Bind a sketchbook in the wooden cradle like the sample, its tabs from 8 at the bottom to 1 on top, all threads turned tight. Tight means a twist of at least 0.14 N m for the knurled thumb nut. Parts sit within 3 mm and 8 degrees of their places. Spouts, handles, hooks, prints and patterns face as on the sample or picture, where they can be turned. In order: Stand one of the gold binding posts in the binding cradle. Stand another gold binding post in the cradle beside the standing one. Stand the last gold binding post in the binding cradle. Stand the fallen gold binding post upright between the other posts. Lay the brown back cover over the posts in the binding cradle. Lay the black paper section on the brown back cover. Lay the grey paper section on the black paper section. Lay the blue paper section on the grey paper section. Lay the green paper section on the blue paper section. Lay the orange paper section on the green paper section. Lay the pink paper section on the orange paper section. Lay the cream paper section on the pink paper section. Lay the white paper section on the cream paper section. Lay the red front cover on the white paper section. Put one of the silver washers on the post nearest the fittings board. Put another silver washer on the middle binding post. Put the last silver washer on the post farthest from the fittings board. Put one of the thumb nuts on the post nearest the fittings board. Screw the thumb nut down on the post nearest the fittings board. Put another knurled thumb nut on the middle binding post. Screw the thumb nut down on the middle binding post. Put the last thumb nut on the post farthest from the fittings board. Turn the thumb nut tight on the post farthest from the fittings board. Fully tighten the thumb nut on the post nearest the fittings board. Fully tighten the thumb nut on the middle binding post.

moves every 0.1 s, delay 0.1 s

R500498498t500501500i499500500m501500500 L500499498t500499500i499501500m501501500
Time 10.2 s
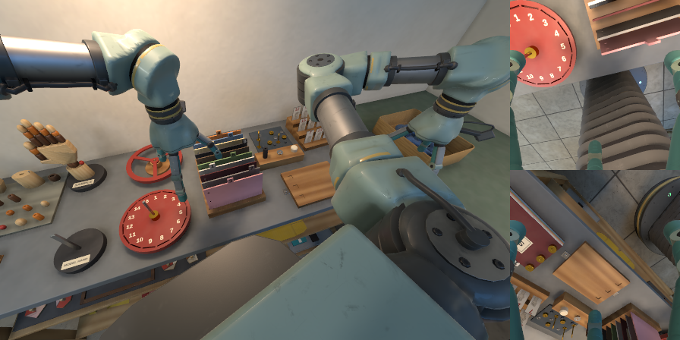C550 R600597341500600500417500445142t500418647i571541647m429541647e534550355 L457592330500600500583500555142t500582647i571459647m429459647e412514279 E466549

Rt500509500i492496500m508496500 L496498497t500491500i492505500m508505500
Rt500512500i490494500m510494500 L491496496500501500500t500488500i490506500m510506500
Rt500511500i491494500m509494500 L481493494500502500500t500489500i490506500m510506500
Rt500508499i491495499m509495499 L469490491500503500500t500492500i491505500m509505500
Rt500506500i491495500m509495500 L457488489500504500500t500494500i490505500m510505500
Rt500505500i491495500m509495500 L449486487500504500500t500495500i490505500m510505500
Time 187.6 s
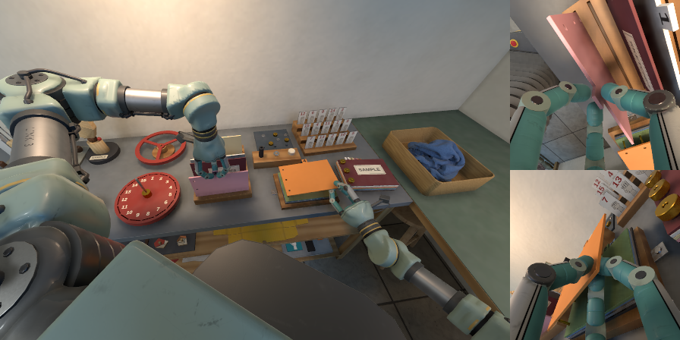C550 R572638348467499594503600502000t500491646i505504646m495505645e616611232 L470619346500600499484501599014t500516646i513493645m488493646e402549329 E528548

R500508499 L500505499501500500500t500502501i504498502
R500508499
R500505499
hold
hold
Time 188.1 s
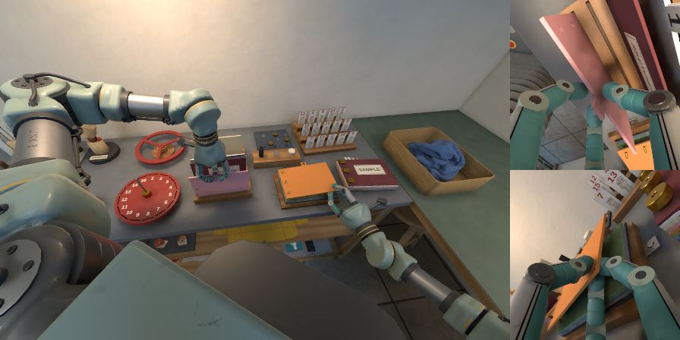C550 R571642347467499594504600502000t500491646i505504646m495505645e615612233 L470622346500600500484500599019t500518647i515491646m485491646e402550329 E528548

hold
R499498499501500498500 Lt500495500i497502500m503502500
R499497499501500495500 Li496502500m504503500
R499497499501500494500 Lt500495500
R499497498501500495500 Lt500495500i496503500m504503500
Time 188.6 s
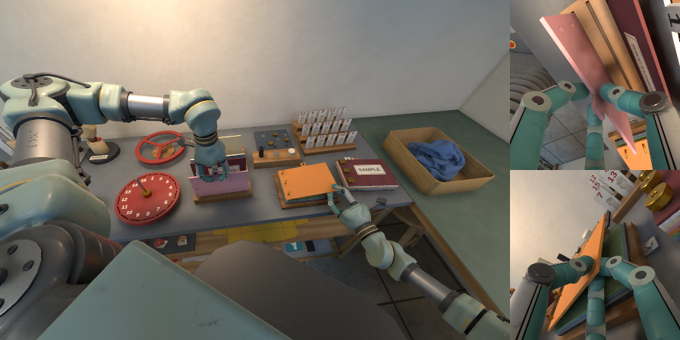C550 R571642348467500594507600503000t500491646i505504646m495505645e615612233 L470622346500600500484500599013t500514647i513493647m487493647e402550329 E528548

Lt500499500i496503500m504502500
R500498498 Li496503500m504502500
Li495503500m505503500
Li500500499m505503500
R500498499 Lm505503499
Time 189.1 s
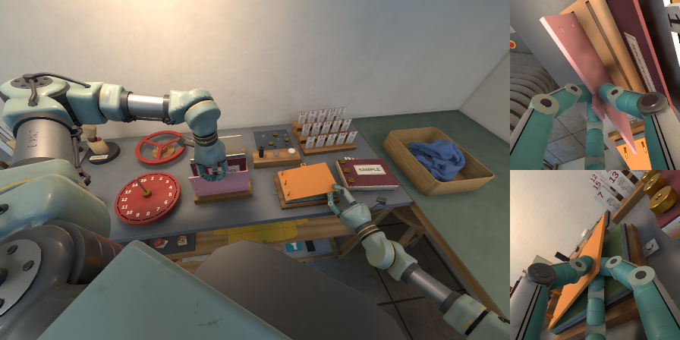C550 R571642347467500594511599503000t500491646i505504646m495505645e615612232 L470622346500600500484500599005t500514647i508495647m493496647e402550329 E528548

Lt500487494i486508491m513508491
Lt500477487i474515480m524515479
Lt500470479i466520469m531519467
R501498499498500499500t500515492i482489487m517489488 L500496499t500472480m531518468
R502498499495500498500t500499500i499500500m501500500 L501492498i468518471m531518469
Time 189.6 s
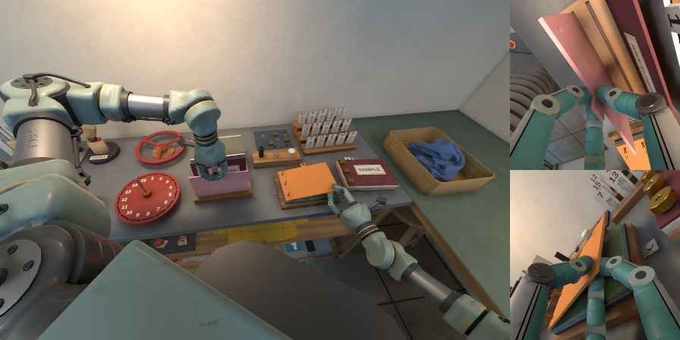C550 R571642348467501594511599503000t500491646i505504646m495505645e615612232 L470622346500600500484500599000t500510646i505497645m496497646e402550329 E528548

R504498498492500497500t500498500i501501500m499501500 L502486499
R505498496490500497500t500498500i502501500m498501500e504499493 L505481499
R506498495490500496500t500498499i503501499m498501499e508493495 L508477500t500473482
R509499492491500497500t500493499i508504499m494503499e511489496 L514473502
R515499490t500489500i513506500m490505500e509494491 L523468504
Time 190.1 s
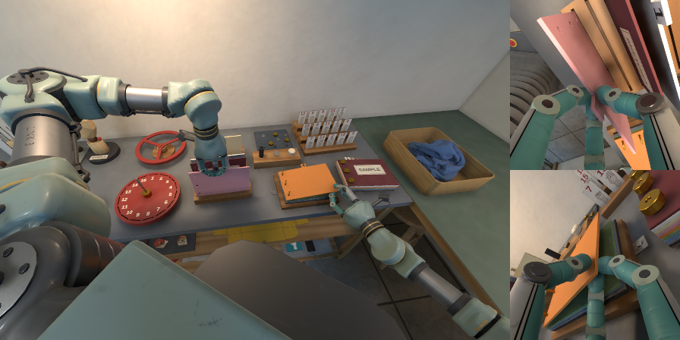C550 R573642347467513594515598491007t500487646i508506646m492506646e617611230 L471616346500600500484500599000t500510646i505496645m496496646e403548330 E528548

R521501488t500493500i511505500m490504500e507498486 L532465506
R519496490501499501500i506502501m491503501e506498489 L541461508
R514489492504499502500e508492495 L548459509499500500500
R507477494509497505500m496501500e512482503 L549460509496499499500
R503469494514496507500m499500500 L546463508492498499500
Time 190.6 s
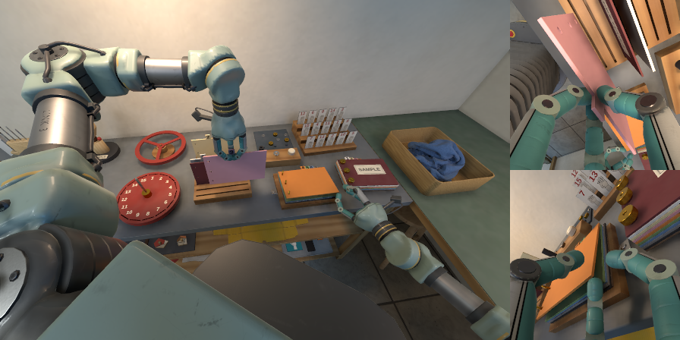C550 R580641344467514593515598490028t500479646i518511647m480512647e620609226 L486601350500600500484500599000t500510646i505496645m496496646e415541336 E528548

R496467493517494509500m502499500 L539468506487496498500
R487470491519493510500 L534473503483494497500
R480475491520493511500 L530477502480493496500
R474478491520494511500 L527479501478492496500
R471480491520494511500m501500500 L527479502477492496500
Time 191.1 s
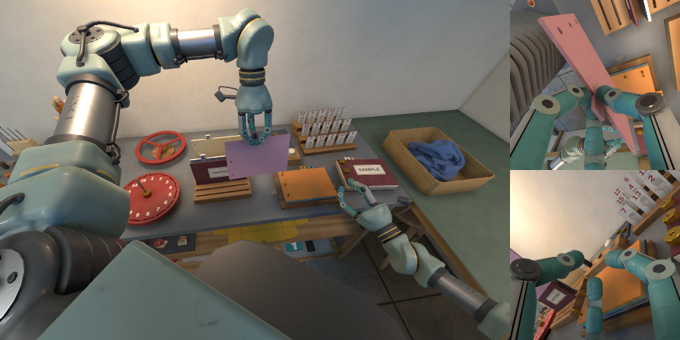C550 R576629341459486590502599517027t500479646i518511647m481511647e622604228 L502589352504597478478522595000t500510646i505496645m496497646e432535341 E528548

R471481491520494511500 L526480501477492496500
R471481492520494511500 L527480501477492496500
R472481492520494511500 L526481500478492496500
R472481492520494511500 L524482501479493496500
R472481492521494511500 L521484500481493496500t500473481
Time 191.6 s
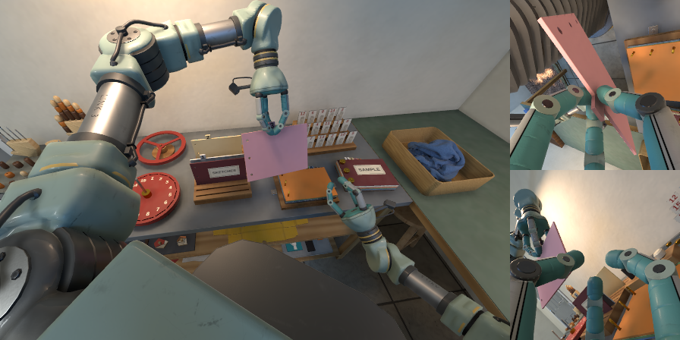C550 R563619337457451576482587546027t500479646i518511647m481511646e611614234 L515580352514583445469556577000t500510646i505496645m496497646e448536344 E528548

R471481492520494511500 L516487500485495497500
R471480494519495510500 L511491499490496498500
R474479498515496508500 L506494498
R478478502512497506500
R485481505 L501498498
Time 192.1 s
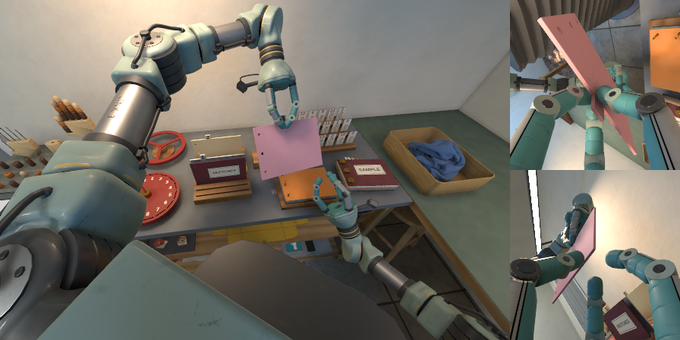C550 R552611335460429558468570564027t500479646i518511647m481511646e599621242 L520576352520573435467567566000t500510646i505496645m496497646e454538345 E528548

R490485506
R495490504
hold
hold
hold
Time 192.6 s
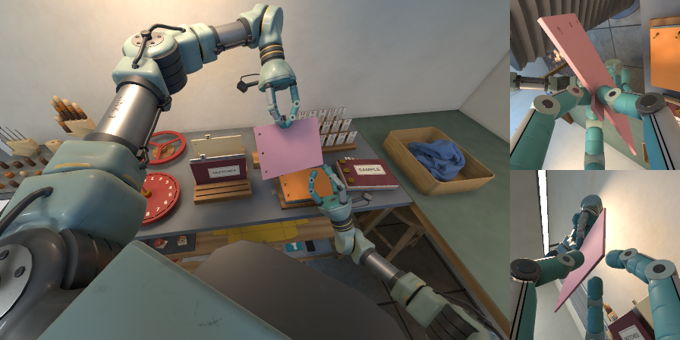C550 R549607337460427555466568565027t500479646i518511647m481511646e597620245 L520576352520573435467567566000t500510646i505496645m496497646e454538345 E528548

hold
hold
L500498498499500500500
L499499497
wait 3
R498499503503500501500t500503500i496498500m503498500
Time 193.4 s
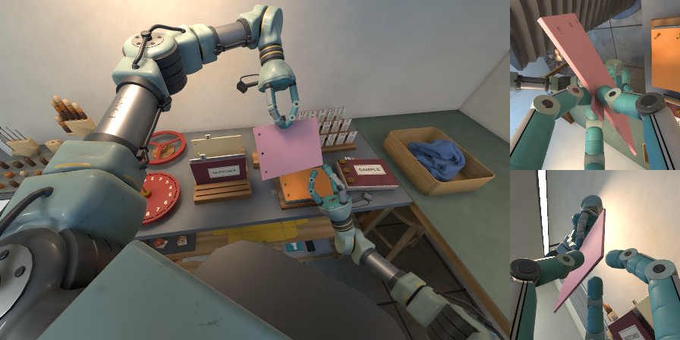C550 R549607337460427555467568565027t500479646i518511647m481511646e597620245 L520576352520573434467568565000t500510646i505496645m496497646e454538345 E528548

R495499507504500502500t500504500i496497500m504498500
R493495509504500502500i495497500m504498500
R493491508t500504500i495497500m504497500
R493487507t500504500i495497500m504497500
R494487507t500504501i495497500m504497500
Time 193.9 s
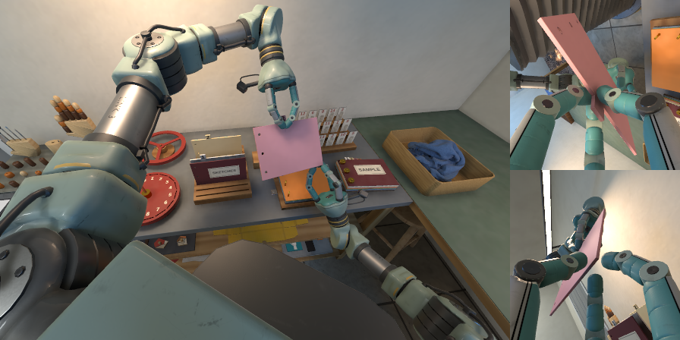C550 R547606340462424553465565568016t500483646i513507647m486508647e593620249 L520576352520573434467568565000t500510646i505496645m496497646e454538345 E528548

R495489505t500504501i495497500m505498500
R497493503t500504500i495497500m505498500
Rt500506500i495497500m505498500
R499497499t500501499i499499499m505497500
Rm505496500
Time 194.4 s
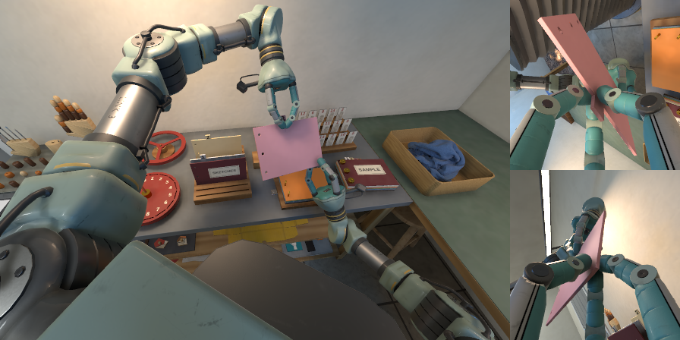C550 R546603342462424552465564568005t500488647i508505648m491506647e592620251 L520576352520573434467568565000t500510646i505496645m496497646e454538345 E528548

Rt500508496i490493494m508494495
Rt500520489i477486483m519488484
Rt500529482i467480471m529482471
Rt500530480i466480468m532481468
Ri467480468
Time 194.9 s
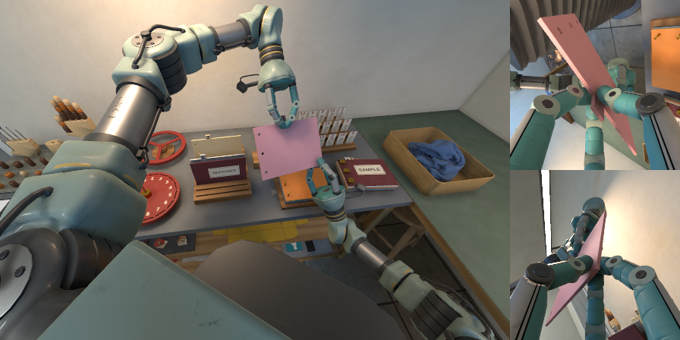C550 R546603342462424552465564568000t500490646i505504646m495504646e592620251 L520576352520573434467568565000t500510646i505496645m496497646e454538345 E528548

Rt500528481 L500499497t500485492i482511488m517511487
R501499497 L501500496t500499500i499500500m501500500
R501500497 L500499497t500502500i501499500m499499500
R501501496 L500497499t500502499i502499499m498499499
R502502497499500500500 L497494504501500500500t500503499i503499499m498499499
R504505497497500499500 L493491509502501500500t500507500i507497500m492496500
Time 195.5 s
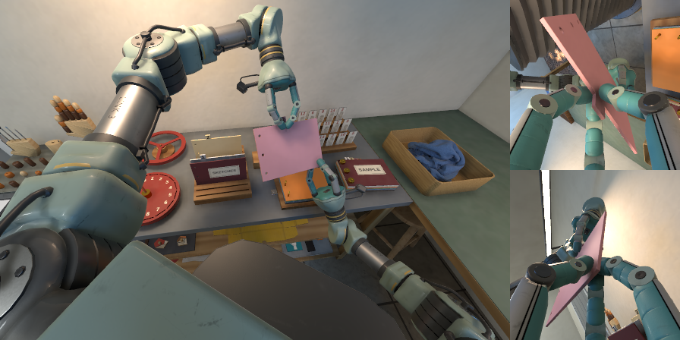C550 R546603342462424553465565568000t500491646i505504646m495504646e593620250 L520576352520573434467568565006t500514646i508495645m493495646e454538345 E528548

R509508499492501498500 L485492515505501501500t500508500i508496501m492496500
R514513500487503496500 L476497520509503502500t500506500m492496500
R519517501483504495500 L466505524513504502500t500501500i504498501m495498500
R521520501481505495500 L458512527516505503500t500498501
R522522502479505495500 L452518528518506503500m499500501
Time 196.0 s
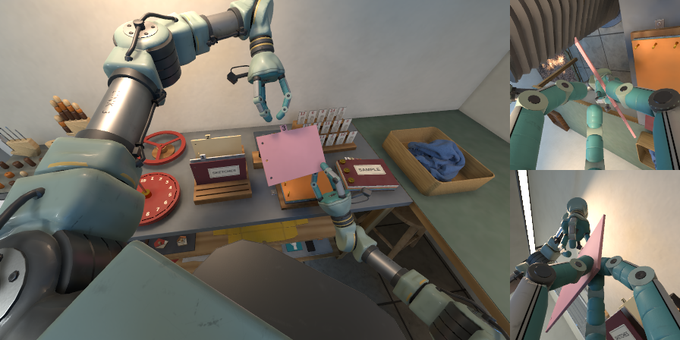C550 R551609342460435565470576558000t500491646i505504646m495504646e598619245 L511576360516580442468560574022t500521646i515491646m484491646e452534344 E528548

R522523502479505494500 L448521529520507503500t500499500
R522523502479505494500 L447523530520507504500
R523522503479505494500 L447523530520507504500
R523522503478505494500 L448523529520507504500
R523522503478505494500 L448523529521507503500
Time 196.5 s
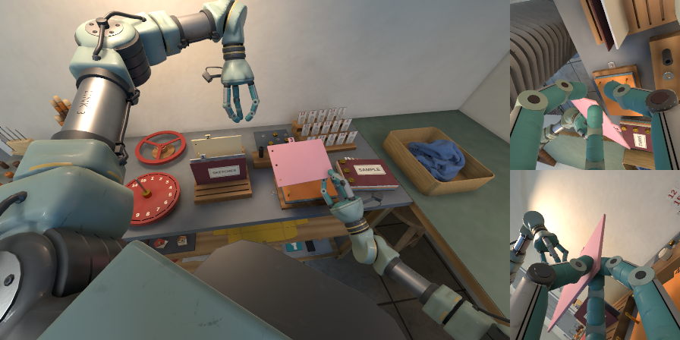C550 R562621345462465586482594531000t500491646i505504646m495505646e611614235 L487587376507595468475533591022t500519647i516491646m484491647e435533342 E528548

R522522502479505495500 L449524529521507503500
R521522502480504495500 L450524528520506503500
R518523502482504496500 L455526525518506503500
R514523501486503496500 L462529521515505503500
R509521500491502498500 L473530514511503502500
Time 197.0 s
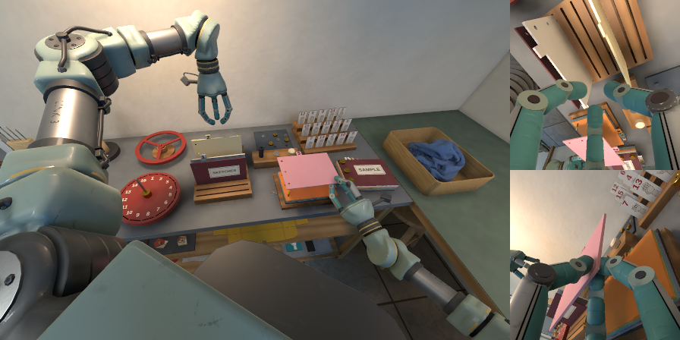C550 R570631347466491594490599506000t500491646i505504646m495505646e616612231 L468597388502600493482508598022t500519647i516491646m484491647e422537338 E528548

R505516499 L484530508506502501500
R502510499 L493526503503501501500
L498520500
L500511499
L500505498
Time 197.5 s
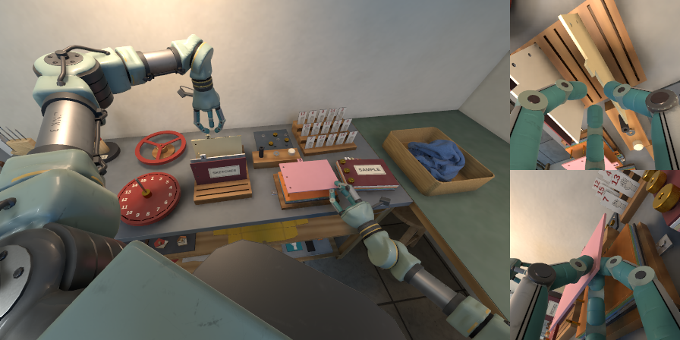C550 R572637347467497594491600500000t500491646i505504646m495505646e616612231 L462610391500600500484500599022t500519647i516491646m484491647e417544337 E528548

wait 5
L501498499
L501497499
hold
hold
hold
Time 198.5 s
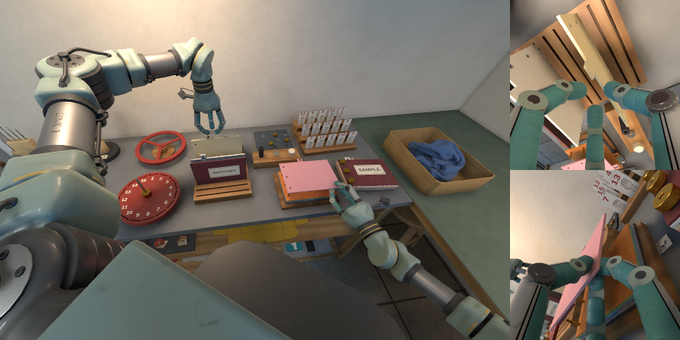C550 R571637347467497594491600500000t500491646i505504646m495505646e615612231 L462610391500600500484500599022t500519647i516491646m484491647e417544337 E528548

R500497499501500495500 L501504498m501501500
R499496499503501491500 L501511498t500496498i496503498m505503497
R499496498503501490500 L501519498t500499500i501500500m501500500
R499497498502500492500 L500522498t500497499i496502498m504502498
R500500498501500495500 L500521498t500495498i493504497m507504497
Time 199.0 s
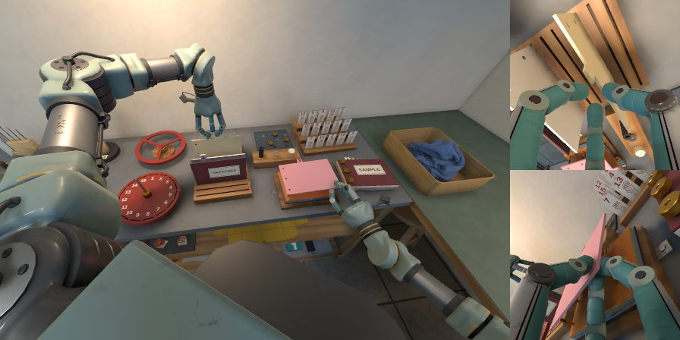C550 R571637347467498594501600502000t500491646i505504646m495505646e615613230 L462615391500600500484500599018t500517646i515492646m486492646e417547338 E528548

R500502499501500497500 L500518498t500492497i490506495m510506495
R500505499 L500513498t500502501i503498502m497498502
R500507499500500499500 L500509499
R500508499 Lt500506503i509495504m491495504
R500508498 Li504498502m496498502
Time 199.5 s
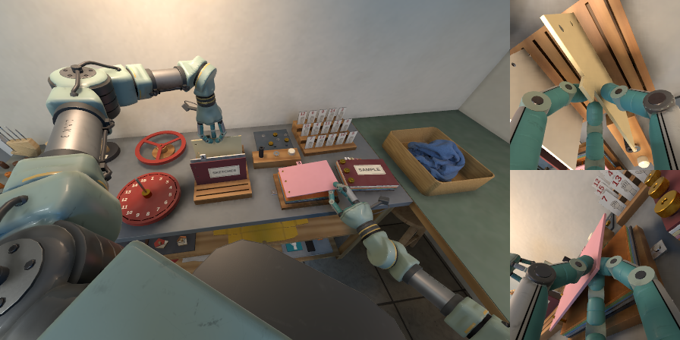C550 R571639347467499594505600503000t500491646i505504646m495505646e615613230 L462621391500600500484500599015t500517646i513492646m487492646e417550338 E528548

R500505498 L501499498m498499500
hold
Lt500499500
hold
hold
R499498499501500499500 Lt500494500i495503500m504502501
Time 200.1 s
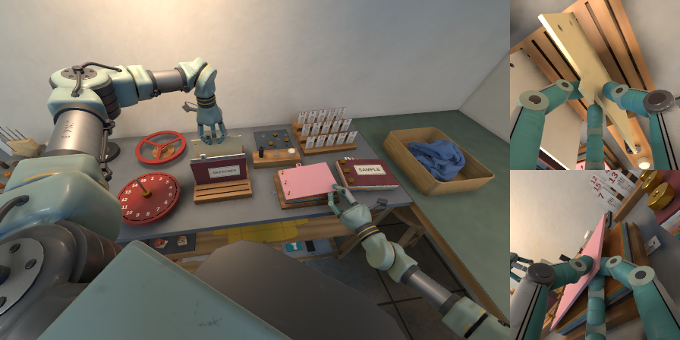C550 R571642347467499594505600503000t500491646i505504646m495505646e614613231 L462622391500600500484500599020t500518647i516491647m484491646e417550338 E528548

R499497499501500497500
R499497499501500496500 Lt500494500i495503500m504503500
Lt500494499i494503499m505503499
R500497498501500498500 Lt500494499i495503499m505503499
Lt500499499i499501499
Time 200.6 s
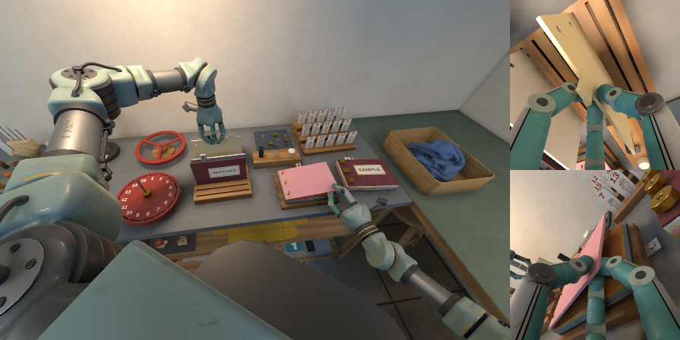C550 R571641347467500594509600503000t500491646i505504646m495505646e614613231 L462622391500600500484500599007t500511647i509494647m490494647e417550338 E528548

Lm505503499
Lt500500499m505504499
hold
Lt500494497i494504497m506504496
Lt500483491i481511487m518512486
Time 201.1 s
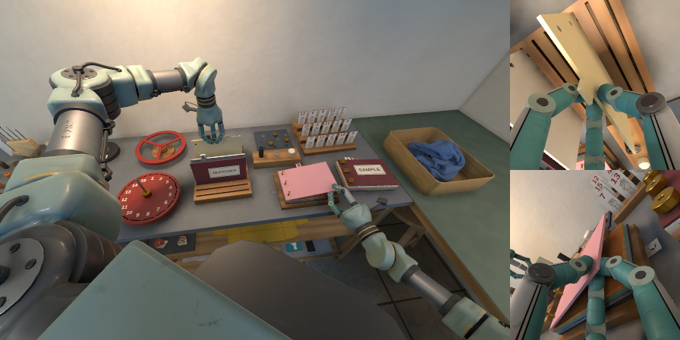C550 R571641347467499594509599504000t500491646i505504646m495505646e614613230 L462622391500600500484500599005t500512647i510494646m493495647e417550338 E528548

Lt500474483i471517475m529518473
Re501497504 Lt500472480i469518471m531519469
Re503494507 Lt500473481i470518472m530519470
Re505491509 Li471518473
R500499499498501499500t500519489i477485481m522486482e506490509 L500496498
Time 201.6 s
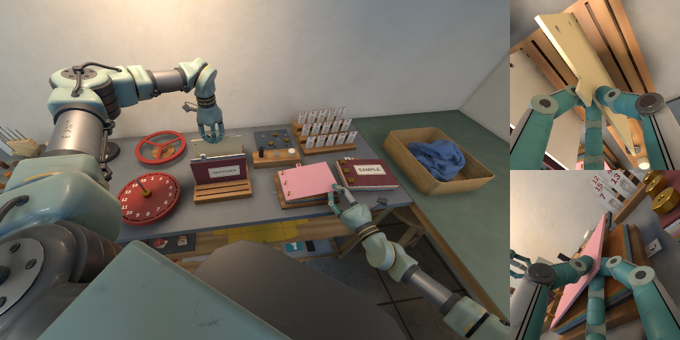C550 R571641347467499594509599504000t500491646i505504646m495505646e615613231 L462622391500600500484500599000t500509645i506496644m496496645e417550338 E528548

R501498499495501498500t500505498i494496497m506496497e506491504 L500491498
R503498499492500497500t500499500i501500500m499500500 L500483498
R506498498488500496500t500498500i502501500m498501500 L500471498
R511498497487500496500t500497499i503501499m498502499 L501460498
R519498496491499497500t500496499i506503499m495503499 L501449499
